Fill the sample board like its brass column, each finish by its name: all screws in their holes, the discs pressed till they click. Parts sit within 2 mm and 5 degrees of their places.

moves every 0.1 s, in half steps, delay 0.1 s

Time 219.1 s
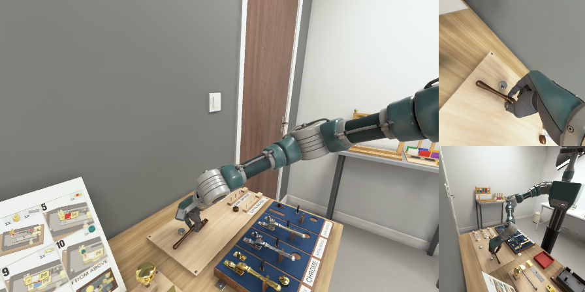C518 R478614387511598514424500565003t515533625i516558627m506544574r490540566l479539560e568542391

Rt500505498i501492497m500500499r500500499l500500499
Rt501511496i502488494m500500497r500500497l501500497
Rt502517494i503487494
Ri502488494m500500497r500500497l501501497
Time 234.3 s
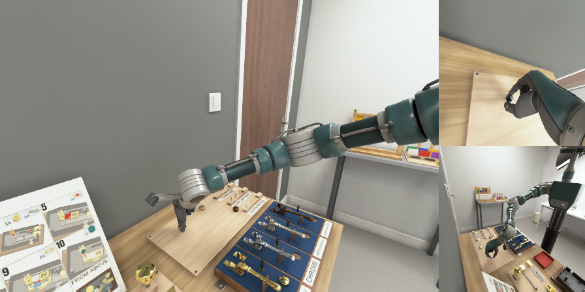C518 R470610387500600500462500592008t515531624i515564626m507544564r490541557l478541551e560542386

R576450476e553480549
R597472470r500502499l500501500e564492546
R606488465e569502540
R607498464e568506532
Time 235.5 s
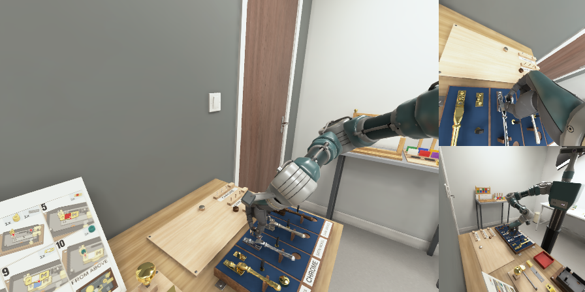C518 R532601368499600500462499592008t515531624i516564626m507545563r490543556l478542551e600541403

R601504466e559498506
R590516471e552502501
R571530476e542506497
R541540484
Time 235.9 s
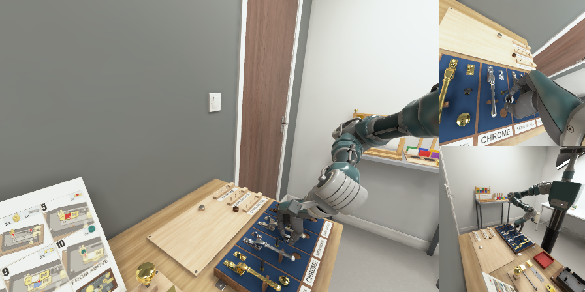C518 R551604362499600500462499592008t515531624i516564626m507545563r490543556l478542551e611542403

R516540492
R503526497
hold
hold
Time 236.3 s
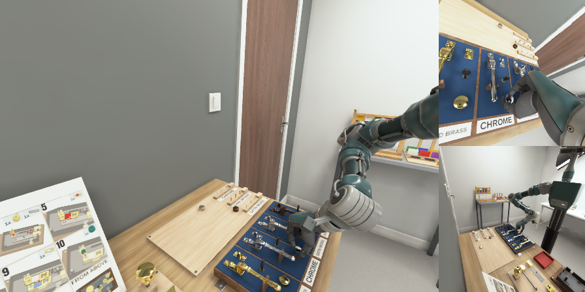C518 R555611361500600500462500592008t515531624i516564626m507545563r490543556l478542551e612544402

hold
R502506496
R500512497
R500512497
R500508497
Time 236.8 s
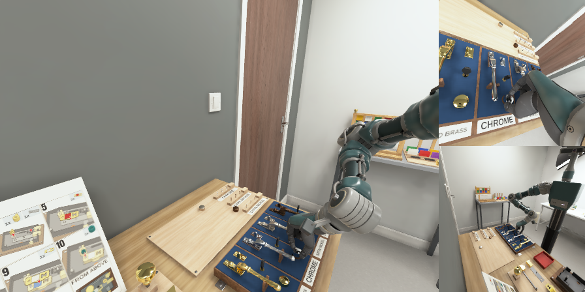C518 R555612361500600500462500592008t515531624i516564626m507545563r490543556l478542551e612544402

R502504496
R502504496
hold
Rt502512497
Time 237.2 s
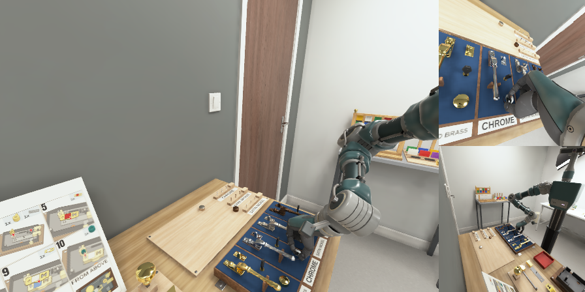C518 R555613361500600500462499592009t515531624i516564625m507545563r490543556l478542551e612545402

hold
hold
Rt501506498i501494498
Rt499500500i500501500
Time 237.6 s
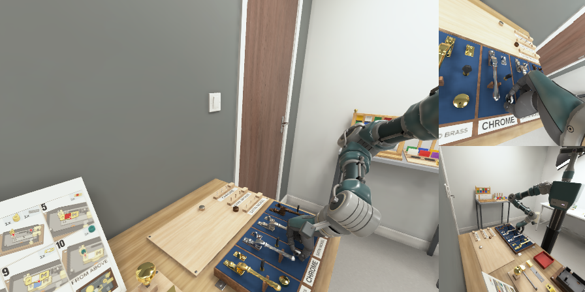C518 R555613361500600500462499592009t516531625i516564625m507545563r490543556l478542551e612545402

Rt500499500
Rt500499500i500502500
Rt500498500i500502500
Rt500497500i500503500
